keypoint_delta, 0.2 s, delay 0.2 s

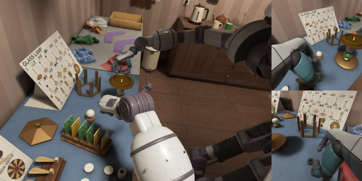R -8 682 1035, 1 89 -45, -99 -7 -15, 17, tips 24 31 133, 26 84 135, 9 54 92. L -11 559 543, 16 90 40, 92 1 -39, 27, tips 22 -25 153, 22 -91 155, 9 -55 92. Base. Camera 1481, 8 61 79, 99 -14 0

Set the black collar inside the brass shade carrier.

R500512503504503506496502505t500500500i500501500m500500500 L500500500504500498496500501t500500500i500500500m500500500 B500500500
